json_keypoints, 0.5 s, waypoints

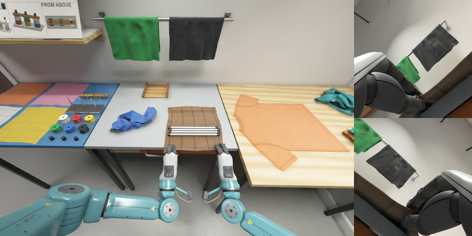R 506 -174 780, 93 -1 -37, 37 0 93, 0, tips 15 41 124, 21 54 125, 5 51 125. L 508 19 779, 93 -1 -37, -37 0 -93, 0, tips 14 -40 126, 19 -51 126, 4 -49 127. Base. Head 0 45. Camera 180 0 1290, 71 0 -71, 0 -100 0
{"right": {"points": [394.1, -172.3, 824.3, 501.9, -173.7, 770.7, 509.3, -173.8, 789.3], "thumb": [15.3, 41.5, 124.2], "index": [21.0, 54.0, 125.3], "middle": [4.5, 51.0, 125.3]}, "left": {"points": [396.2, 20.0, 823.1, 504.0, 18.8, 769.5, 511.4, 18.8, 788.1], "thumb": [13.9, -40.0, 125.7], "index": [18.7, -51.1, 125.7], "middle": [4.3, -48.9, 126.5]}, "base": [0.0, 0.0, 0.000], "head": [0.001, 0.785]}

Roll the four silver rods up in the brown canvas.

{"right": {"points": [426.3, -172.7, 873.3, 518.9, -173.5, 796.3, 530.4, -173.8, 812.7], "thumb": [16.5, 57.3, 118.2], "index": [20.3, 45.0, 121.6], "middle": [4.9, 46.0, 122.5]}, "left": {"points": [428.5, 19.7, 872.4, 520.8, 18.6, 795.0, 532.3, 18.6, 811.3], "thumb": [16.9, -61.7, 117.7], "index": [19.3, -37.1, 120.2], "middle": [5.0, -41.5, 122.5]}, "base": [0.1, 0.0, 0.000], "head": [0.003, 0.784]}
